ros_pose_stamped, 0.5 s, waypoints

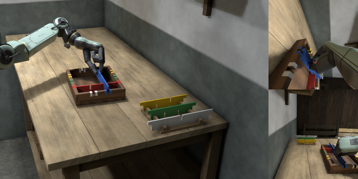R 575 171 71, 9 -64 -76, 99 -4 15, 0, tips 19 45 149, 22 65 150, 8 54 76, -14 52 67. Base. Camera 330 -1229 662, 26 86 -44, 96 -27 3
pose: {position: {x: 0.5752, y: 0.1711, z: 0.0710}, orientation: {x: 0.694, y: 0.633, z: -0.193, w: 0.286}}
gripper: {position: 0.0000}
thumb: {thumb_x: 0.0192, thumb_y: 0.0451, thumb_z: 0.1487}
index: {index_x: 0.0222, index_y: 0.0648, index_z: 0.1503}
middle: {middle_x: 0.0081, middle_y: 0.0545, middle_z: 0.0758}
ring: {ring_x: -0.0136, ring_y: 0.0522, ring_z: 0.0674}
base: {forward: 0.0000, left: 0.0000, turn_left: 0.000}

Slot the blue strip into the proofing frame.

pose: {position: {x: 0.5754, y: 0.1711, z: 0.0593}, orientation: {x: 0.693, y: 0.633, z: -0.193, w: 0.286}}
thumb: {thumb_x: 0.0222, thumb_y: 0.0561, thumb_z: 0.1455}
index: {index_x: 0.0238, index_y: 0.0537, index_z: 0.1461}
middle: {middle_x: 0.0081, middle_y: 0.0536, middle_z: 0.0763}
ring: {ring_x: -0.0135, ring_y: 0.0523, ring_z: 0.0674}
base: {forward: -0.0001, left: 0.0000, turn_left: 0.000}
